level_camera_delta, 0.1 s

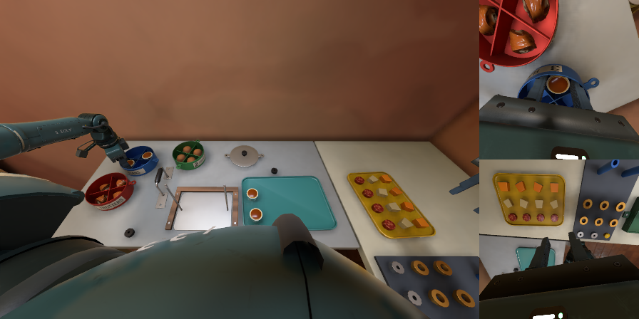R 517 327 169, 0 100 0, 30 0 -95, 37. L -478 522 433, -1 100 0, -62 0 78, 45. Base. Head 16 49. Camera 563, 0 75 66, 100 0 0

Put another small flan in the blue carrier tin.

R500500500 L500497500 B500500500
